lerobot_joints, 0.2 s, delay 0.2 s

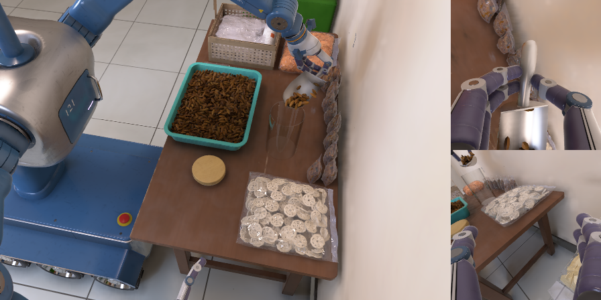R joints 124 53 91 63 -58 -46, 586 -320 506, 59 77 -23, 73 -63 -26, 126, tips 0 -75 146, 12 74 147, -12 74 147. L joints 136 8 74 158 27 -12, 754 321 623, 56 14 -81, 79 -39 48, 10, tips 0 14 145, 12 -13 146, -12 -13 146. Torso joints 279. Camera 645 -551 1344, -12 59 -80, 98 20 0
{"right_j1.pos": 124.2, "right_j2.pos": 53.2, "right_j3.pos": 91.4, "right_j4.pos": 63.0, "right_j5.pos": -58.2, "right_j6.pos": -45.5, "right_grip.pos": 100, "right_thumb_x.pos": 0.0, "right_thumb_y.pos": -74.9, "right_thumb_z.pos": 145.6, "right_index_x.pos": 11.5, "right_index_y.pos": 73.6, "right_index_z.pos": 146.7, "right_middle_x.pos": -11.5, "right_middle_y.pos": 73.6, "right_middle_z.pos": 146.7, "left_j1.pos": 136.1, "left_j2.pos": 8.3, "left_j3.pos": 74.1, "left_j4.pos": 158.5, "left_j5.pos": 26.6, "left_j6.pos": -12.2, "left_grip.pos": 8, "left_thumb_x.pos": 0.0, "left_thumb_y.pos": 14.5, "left_thumb_z.pos": 144.7, "left_index_x.pos": 11.5, "left_index_y.pos": -12.5, "left_index_z.pos": 145.7, "left_middle_x.pos": -11.5, "left_middle_y.pos": -13.0, "left_middle_z.pos": 146.4, "t1.pos": 278.6}

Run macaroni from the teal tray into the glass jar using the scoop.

{"right_j1.pos": 124.2, "right_j2.pos": 53.2, "right_j3.pos": 91.5, "right_j4.pos": 63.1, "right_j5.pos": -58.2, "right_j6.pos": -45.5, "right_grip.pos": 100, "right_thumb_x.pos": 0.0, "right_thumb_y.pos": -74.9, "right_thumb_z.pos": 145.6, "right_index_x.pos": 11.5, "right_index_y.pos": 73.6, "right_index_z.pos": 146.8, "right_middle_x.pos": -11.5, "right_middle_y.pos": 73.6, "right_middle_z.pos": 146.8, "left_j1.pos": 138.7, "left_j2.pos": 2.9, "left_j3.pos": 79.6, "left_j4.pos": 129.2, "left_j5.pos": 24.2, "left_j6.pos": 12.2, "left_grip.pos": 0, "left_thumb_x.pos": 0.0, "left_thumb_y.pos": -10.2, "left_thumb_z.pos": 132.3, "left_index_x.pos": 11.5, "left_index_y.pos": 7.1, "left_index_z.pos": 136.9, "left_middle_x.pos": -11.5, "left_middle_y.pos": 13.6, "left_middle_z.pos": 130.8, "t1.pos": 278.6}
